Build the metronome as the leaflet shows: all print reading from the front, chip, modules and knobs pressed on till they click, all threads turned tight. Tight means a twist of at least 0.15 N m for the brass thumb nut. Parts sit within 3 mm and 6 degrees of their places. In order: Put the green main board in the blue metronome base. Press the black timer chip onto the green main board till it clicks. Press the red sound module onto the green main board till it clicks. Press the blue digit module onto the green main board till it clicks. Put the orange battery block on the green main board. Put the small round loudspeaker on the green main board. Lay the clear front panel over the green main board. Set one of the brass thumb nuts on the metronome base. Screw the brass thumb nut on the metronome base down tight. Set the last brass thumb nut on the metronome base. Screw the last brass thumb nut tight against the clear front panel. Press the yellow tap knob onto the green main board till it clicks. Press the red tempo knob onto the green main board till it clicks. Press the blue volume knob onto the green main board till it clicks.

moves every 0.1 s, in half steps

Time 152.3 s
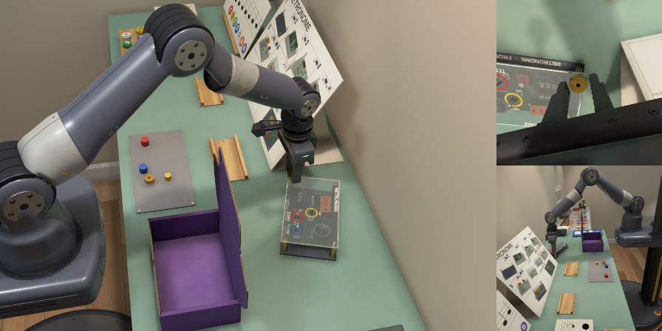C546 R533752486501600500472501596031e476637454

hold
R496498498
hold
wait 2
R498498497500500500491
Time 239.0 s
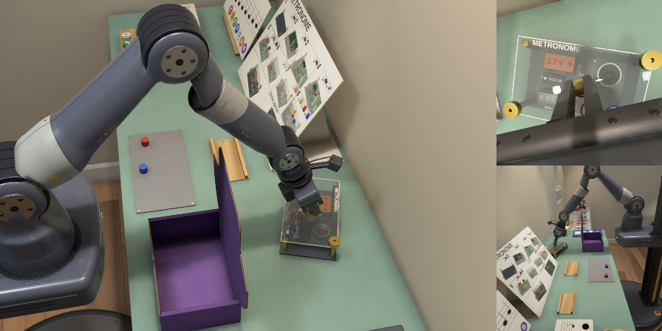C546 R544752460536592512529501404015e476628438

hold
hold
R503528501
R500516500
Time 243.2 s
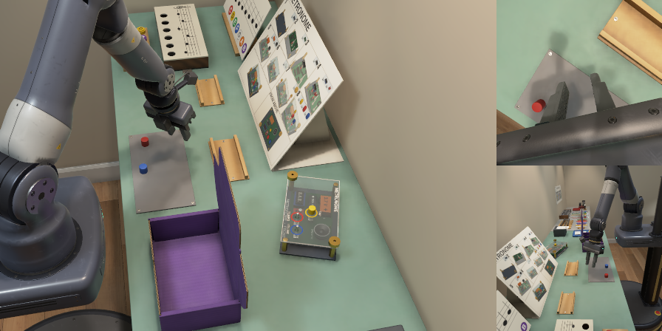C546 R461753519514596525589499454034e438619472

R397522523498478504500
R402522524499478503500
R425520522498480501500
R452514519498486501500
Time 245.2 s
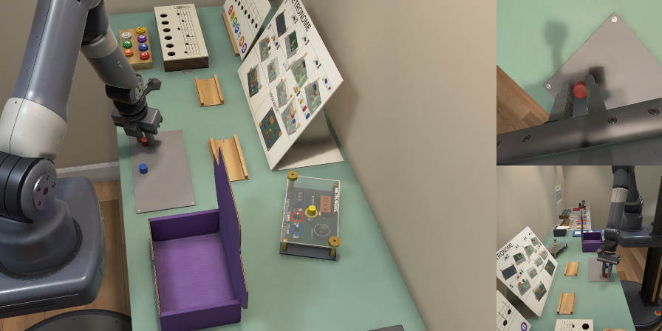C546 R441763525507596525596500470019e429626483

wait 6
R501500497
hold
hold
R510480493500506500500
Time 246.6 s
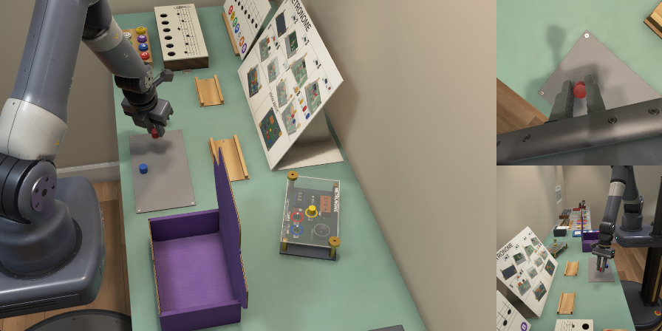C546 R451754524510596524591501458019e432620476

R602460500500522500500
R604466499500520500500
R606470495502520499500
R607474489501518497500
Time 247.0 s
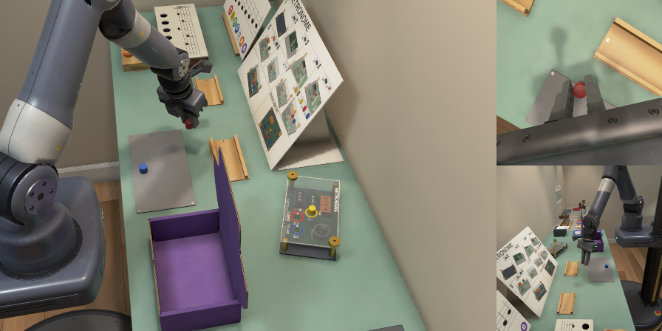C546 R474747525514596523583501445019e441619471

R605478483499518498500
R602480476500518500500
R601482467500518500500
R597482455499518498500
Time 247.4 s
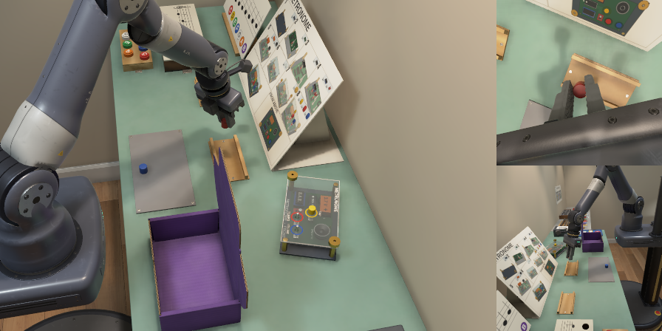C546 R496743520516597520575501434019e450621466

R591484445499520498500
R582488432501520497500
R575490422502518499500
R565492414500518500500
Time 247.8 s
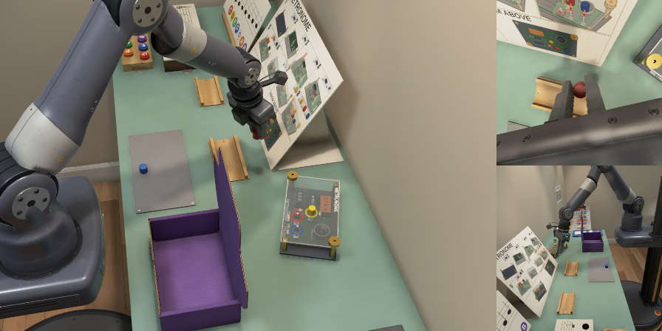C546 R515740507520596518565501424019e458621458

R556494408499518498500
R547496402499518498500
R540496399500520500500
R535498396500520500500
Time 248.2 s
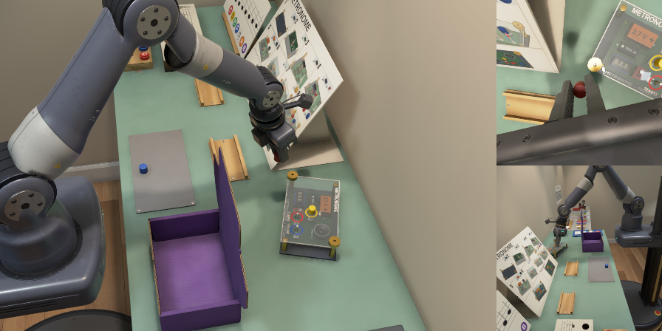C546 R526739487522596515554501416019e463620449

R529500395500520500500
R527504394499522498500
R526506397499524498500
R524510415500526500500
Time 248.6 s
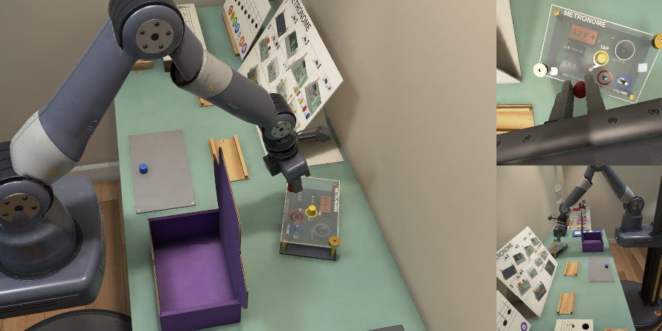C546 R533740464525596511539501408019e467619438

R521516442500524500500
R512528472500514500500
R503534491
R499522498
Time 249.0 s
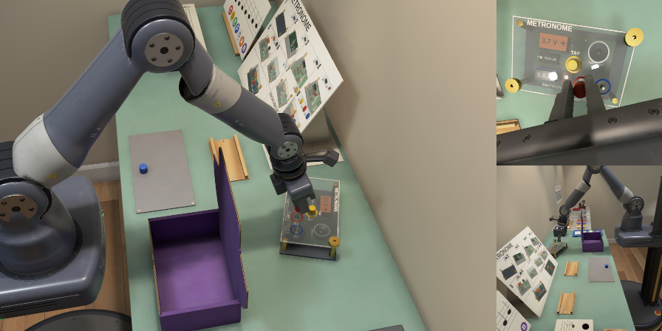C546 R536746457525596508529501404019e471622436

R497506499499500498500
R497498499
hold
hold
hold
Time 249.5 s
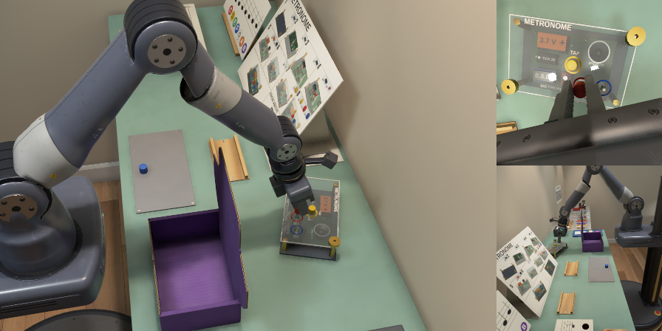C546 R536747457526596508528500404019e471622436

R498506501499500503500
R497516502
R497518499
R499514498
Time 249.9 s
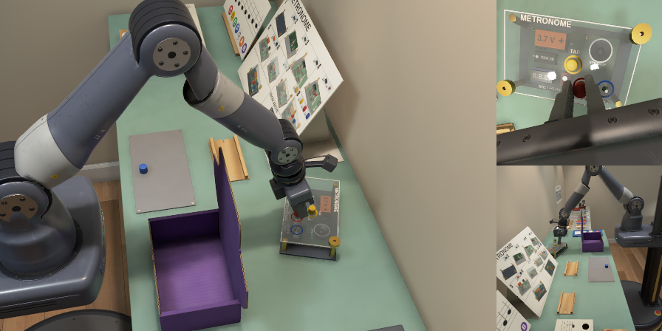C546 R535750457525597508528500404019e473624437

R499508498
hold
hold
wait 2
R500504500
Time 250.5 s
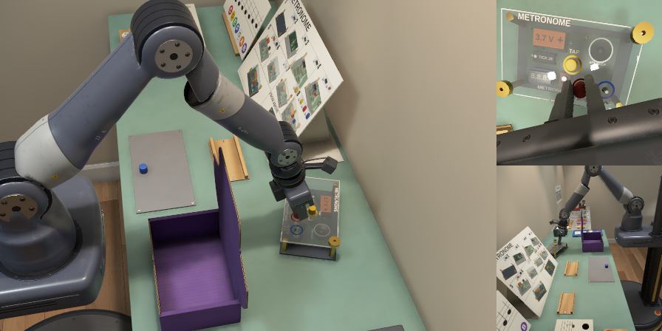C546 R535751457525597507528500404019e473625437

R500512500
R500516500
R503520501
R503526501
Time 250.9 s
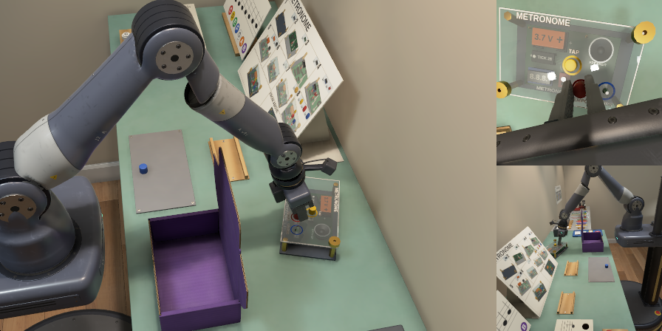C546 R536752457525597508528500404019e474626437

R503532501
R503532501
hold
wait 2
R503518501
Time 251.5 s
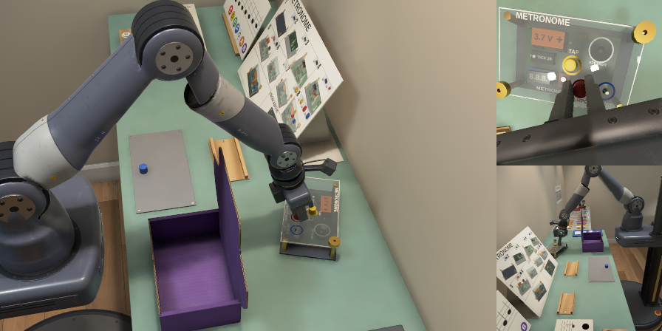C546 R536752457525596508528500404019e474626437

R500506500
R500500500
R500494500
R500492500
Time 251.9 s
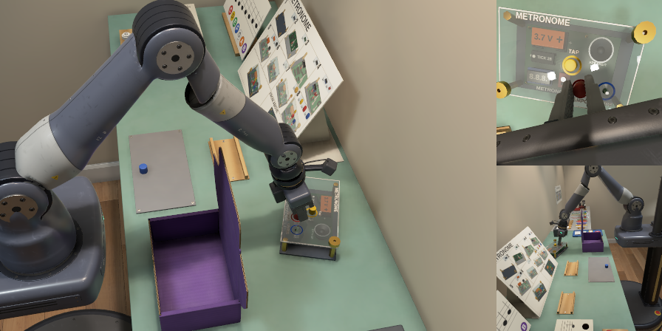C546 R536752457525597508528500404019e474626437

hold
hold
hold
R499500498
R499502498
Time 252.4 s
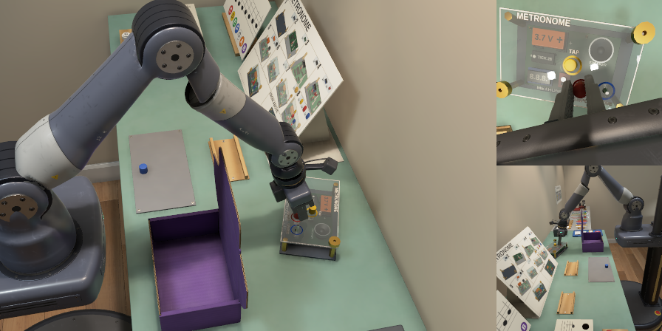C546 R536752457524597507529500404019e474626437

hold
R500500500500500500510
R500500500500500500507
hold
hold
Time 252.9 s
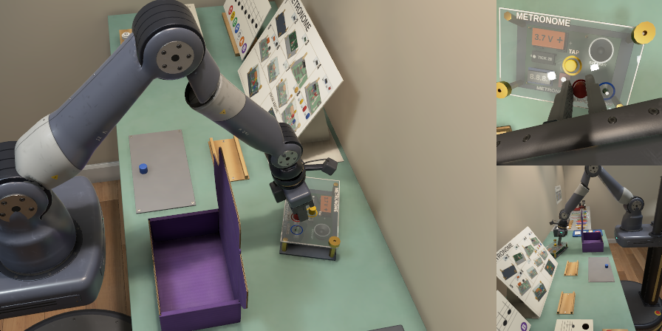C546 R536752457525597508529500404025e474626437

hold
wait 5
R496500498
hold
R497498499
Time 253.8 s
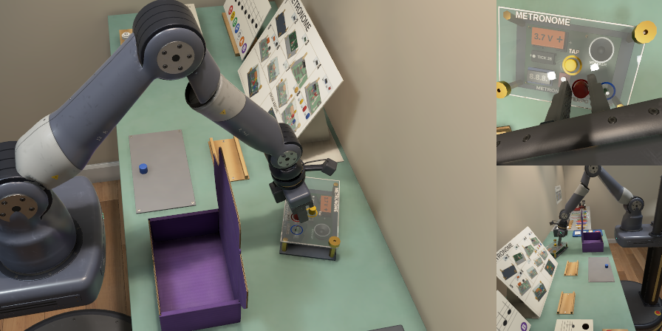C546 R536752457525597508528500404026e474626437

hold
hold
R498478497
R498458501
R496456522500496500500
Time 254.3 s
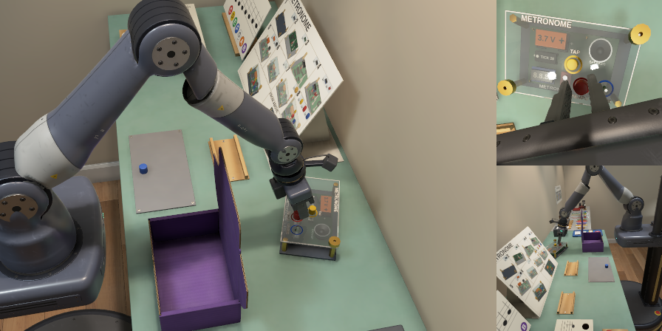C546 R536748457525597508528500404026e472623437

R492466549500490500508
R486476575500484500500
R480486594500480500500
R472494600500478500500
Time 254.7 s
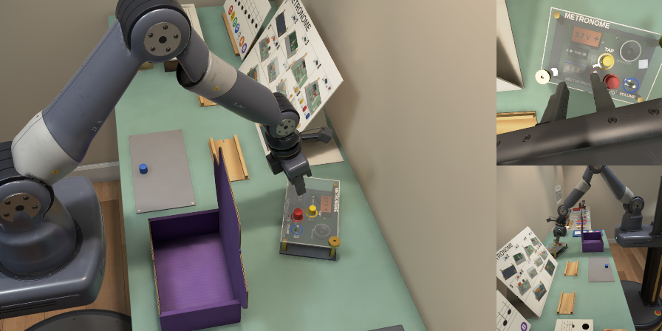C546 R533743472524597510539500408034e468622443

R463498598503476501500
R450502593503476501500
R437504588500478500500
R424506577500478500500
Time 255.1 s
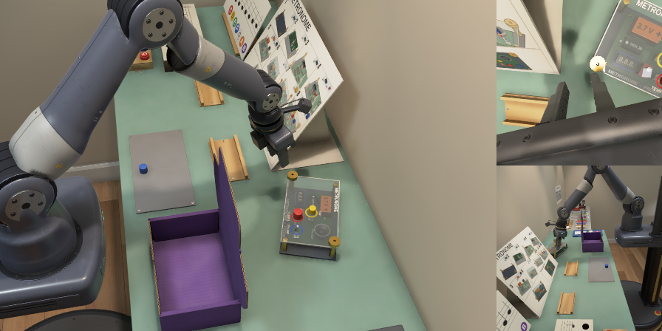C546 R523743493521597514554500416034e463622453

R413508567502476499500
R405510553503478498500
R399512543503478498500
R396512528503480501500
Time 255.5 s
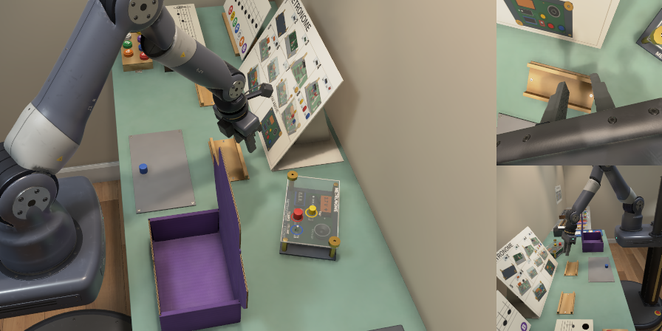C546 R502746505520596519568500426034e455620460

R394514515503480501500
R394516505502480499500
R392518499502480499500
R391518493502480499500
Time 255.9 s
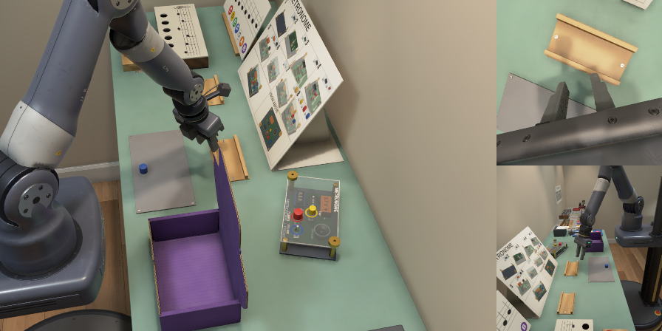C546 R479749507518596522578500437034e446616464

R392518487502480499500
R393522482502478499500
R397522481500478500500
R407522482500480500500
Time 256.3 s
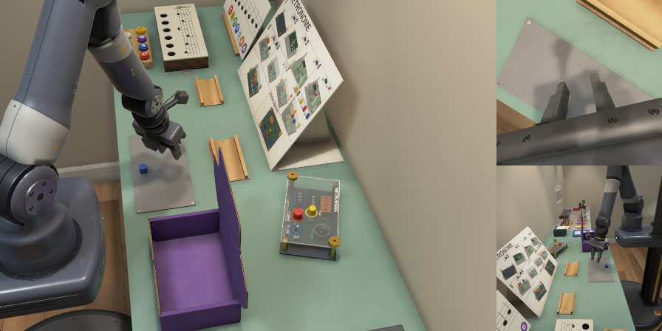C546 R457754503515595526587500450034e437615468

R417520485500480500500
R437518490501484502500
R457512493501490502500
R478506496
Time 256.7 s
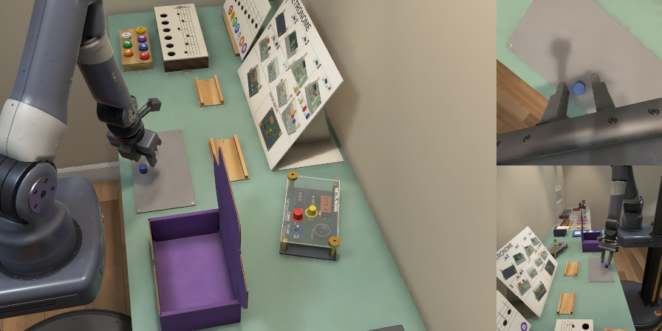C546 R444757501512595528592500461034e432617473

R493502497501498502500
R499500498
hold
hold
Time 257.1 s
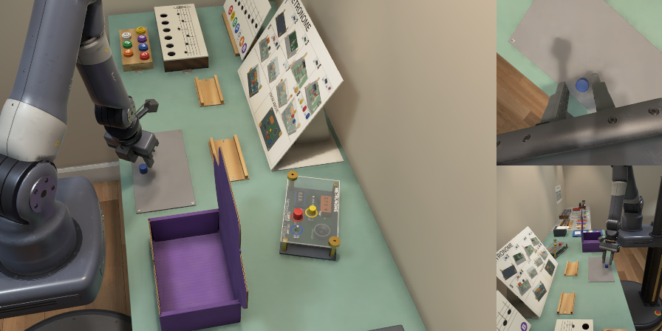C546 R443758501511595528592501461034e432617473

hold
hold
R502500499
R503500498
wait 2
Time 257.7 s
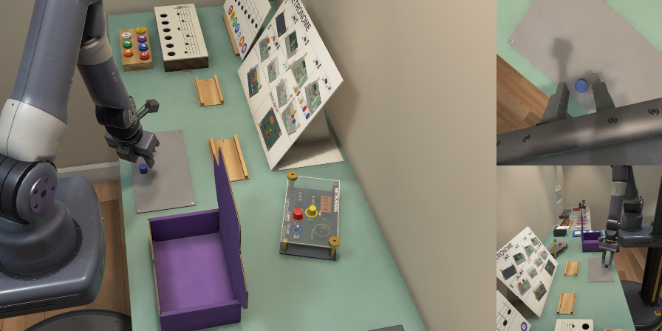C546 R443758501511595528592501461034e432618473

hold
R502508499
R502520499
R502524499
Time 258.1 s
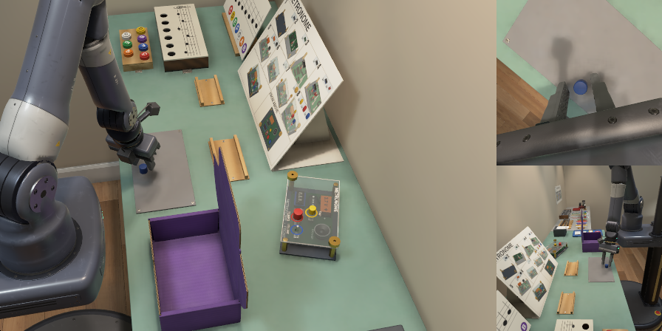C546 R443761501511595528592501461034e433619475

R502520499502500499500
R501512497
hold
hold
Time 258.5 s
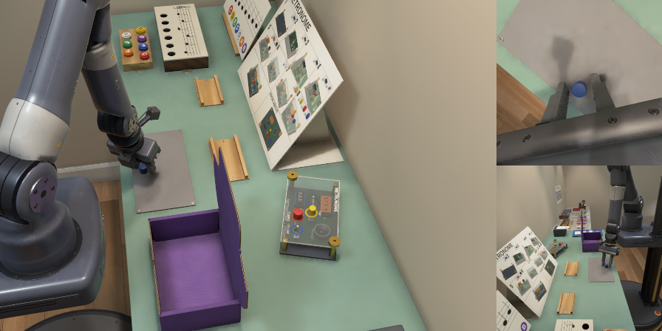C546 R443763500511595529592501461034e435622478

R500498500500500500466
hold
hold
hold
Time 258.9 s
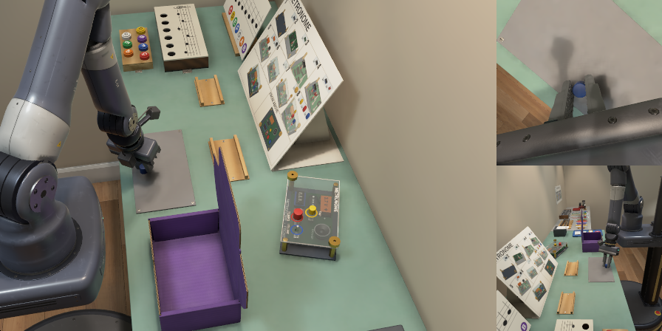C546 R443763501511595528592501461019e435622478

hold
hold
R504484499500502500500
R514468503499504498500
R541460506499512498500
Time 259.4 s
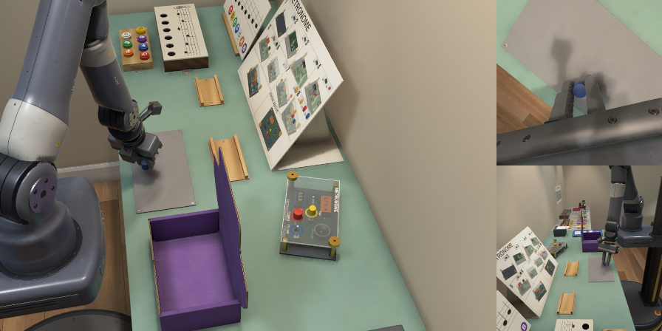C546 R446759501512595528591500459019e434619475

R570458513500518500500
R593462516500520500500
R603466516500522500500
R611470513500524500500
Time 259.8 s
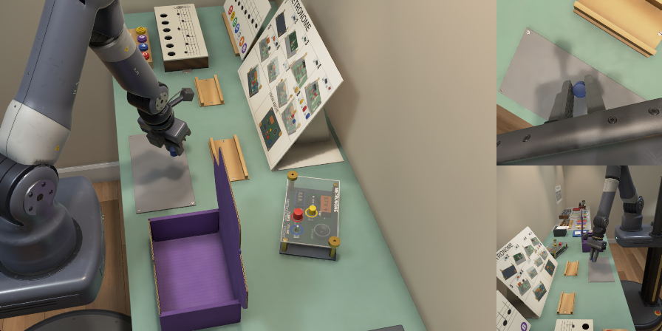C546 R465751506516595525583500445019e439615467

R611474509502522499500
R612478503502522499500
R611478499500524500500
R609478493500528500500
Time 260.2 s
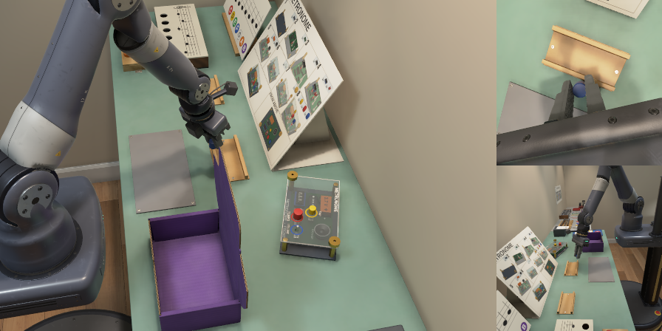C546 R489747507520595522573501431019e448617462

R611478484500530500500
R606480471501532497500
R603482458501532497500
R595484444500534500500
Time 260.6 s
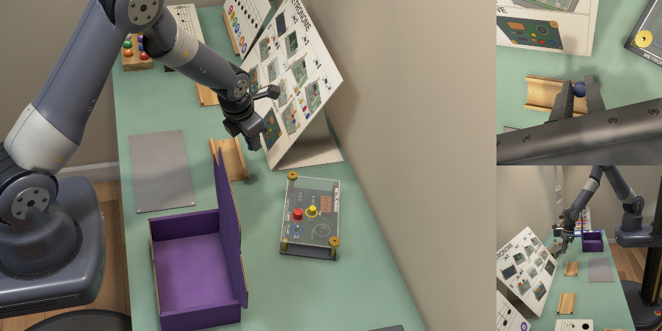C546 R512743501525595517554501416019e456619458

R587488433500534500500
R578492419499534498500
R565494411499534498500
R552494403502536499500
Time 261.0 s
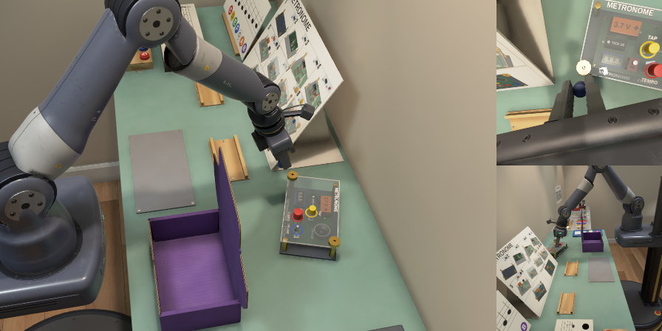C546 R529742484529595510530501405019e463621451

R541496397502536499500
R528496393500534500500
R518498393499532498500
R511502396499532498500
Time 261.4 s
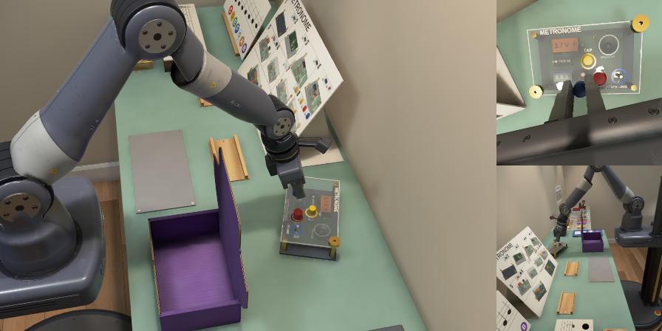C546 R535741461531595503505501400019e467619441

R503508406500532500500
R497520429498526501500
R494528453500518500500
R494522477500510500500
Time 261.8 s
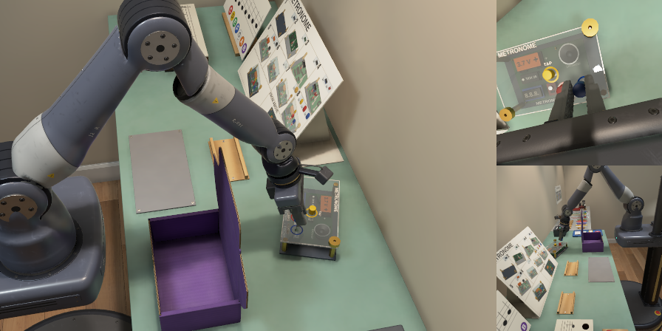C546 R535746447530595497488501401019e469620435

hold
hold
hold
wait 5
R499508498
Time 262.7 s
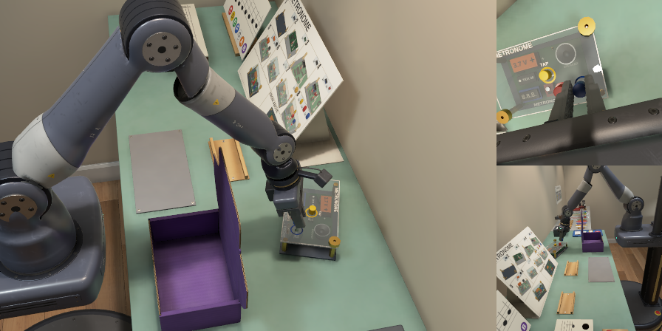C546 R534747447530595497487501401019e470621435

R499516498
R501520497498500501500
R499516498
R499508498
